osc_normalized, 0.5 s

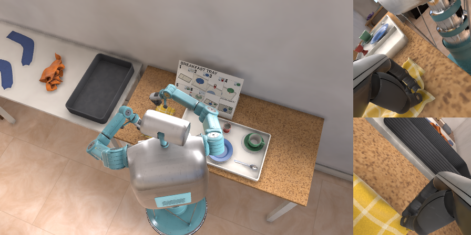R 547 27 45, 0 0 -100, 50 86 0, 0, tips 14 33 124, 18 43 123, 4 44 124. L 363 124 15, -1 -2 -100, 50 87 -2, 0, tips 16 -42 122, 22 -56 126, 4 -50 124. Base. Camera -497 -30 1847, 46 -3 -89, -15 -99 -4

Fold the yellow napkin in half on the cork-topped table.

[0.000, 0.000, 0.000, 0.000, 0.000, 0.000, 0.99, 0.000, 0.000, 0.000, 0.000, 0.000, 0.000, 0.000, 0.000, 0.000, 0.000, 0.000, 0.059, 0.000, 0.000, 0.000, 1.00, 0.006, -0.009, -0.006, -0.005, 0.008, -0.001, 0.004, 0.008, -0.003, 0.000, 0.000, 0.000]
